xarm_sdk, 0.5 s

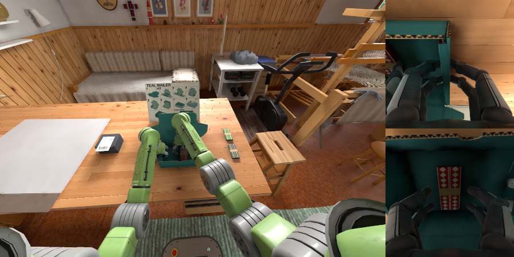R 593 18 898, 2 0 -100, 1 100 0, 70, tips 18 -43 146, 18 43 146, -18 43 146, -18 -42 146. L 583 162 893, 29 -1 -96, 3 100 0, 3, tips 19 5 144, 18 -14 142, -18 -13 143, -18 6 143. Base. Head -4 45. Camera 112 -6 1573, 71 -5 -71, -7 -100 0
right.set_servo_cartesian([593.3, 18.2, 898.4, 179.9, 1.2, 179.6])
right.set_gripper_position(469)
right.move_thumb(18.4, -42.8, 146.1)
right.move_index(18.4, 42.8, 146.2)
right.move_middle(-18.4, 43.0, 145.9)
right.move_ring(-18.4, -42.4, 146.3)
left.set_servo_cartesian([583.2, 162.0, 892.5, -179.8, 16.9, 178.5])
left.set_gripper_position(20)
left.move_thumb(18.7, 4.9, 143.7)
left.move_index(18.4, -14.1, 142.4)
left.move_middle(-18.4, -13.2, 143.1)
left.move_ring(-18.4, 5.7, 143.4)
base.move(0.0, 0.0, 0.0)
head.move(-3.9, 45.0)

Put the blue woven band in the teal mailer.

right.set_servo_cartesian([594.2, -53.0, 965.3, 180.0, 0.9, 179.6])
right.set_gripper_position(488)
right.move_thumb(18.4, -43.8, 146.1)
right.move_index(18.4, 44.7, 146.2)
right.move_middle(-18.4, 43.5, 145.9)
right.move_ring(-18.4, -44.4, 146.3)
left.set_servo_cartesian([582.2, 162.8, 883.0, -180.0, 16.4, 178.6])
left.set_gripper_position(0)
left.move_thumb(18.4, -14.0, 131.9)
left.move_index(18.4, 11.0, 129.4)
left.move_middle(-18.4, 16.0, 127.9)
left.move_ring(-18.4, -24.2, 124.5)
base.move(-0.2, 0.1, 0.0)
